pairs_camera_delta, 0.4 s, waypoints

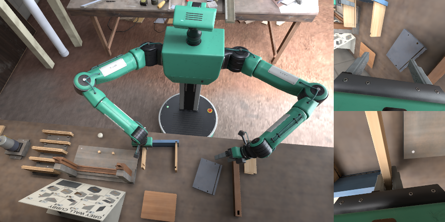R -132 221 1235, 5 47 88, -100 0 6, 12. L 293 246 1059, -60 40 69, 80 25 55, 92. Base. Camera 1269, -5 -47 -88

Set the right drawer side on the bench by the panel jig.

R: position x=+1 y=+5 z=+8 rotation rx=+0.0 ry=+0.1 rz=+0.0 grip=-12 | L: position x=+0 y=+0 z=+0 rotation rx=-0.1 ry=-0.1 rz=+0.0 | base forward=+0 left=+0 turn_left=+0.0
